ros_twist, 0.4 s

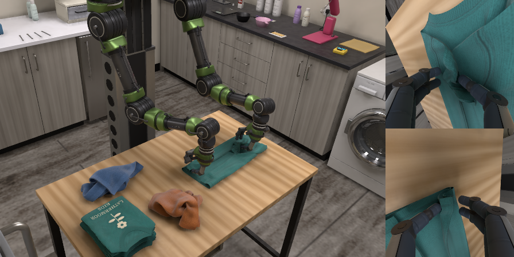R 496 -108 855, -57 1 -82, -81 10 57, 31, tips 0 -24 145, 12 24 147, -12 23 146. L 520 187 860, -58 1 -82, 77 -31 -55, 30, tips 0 24 146, 12 -24 147, -12 -23 147. Base. Camera 1355 -949 1851, -60 58 -56, 67 74 5

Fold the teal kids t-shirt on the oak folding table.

right_twist: {linear: {x: 0.013, y: -0.002, z: 0.021}, angular: {x: -0.01, y: -0.12, z: -0.04}}
right_gripper: {position: 0.031}
right_thumb: {thumb_x: 0.000, thumb_y: 0.000, thumb_z: 0.000}
right_index: {index_x: 0.000, index_y: 0.000, index_z: 0.000}
right_middle: {middle_x: 0.000, middle_y: 0.000, middle_z: 0.000}
left_twist: {linear: {x: 0.020, y: 0.000, z: 0.024}, angular: {x: 0.01, y: -0.11, z: -0.02}}
left_gripper: {position: 0.030}
left_thumb: {thumb_x: 0.000, thumb_y: 0.000, thumb_z: 0.000}
left_index: {index_x: 0.000, index_y: 0.000, index_z: 0.000}
left_middle: {middle_x: 0.000, middle_y: 0.000, middle_z: 0.000}
cmd_vel: {linear: {x: 0.000, y: 0.000}, angular: {z: 0.000}}
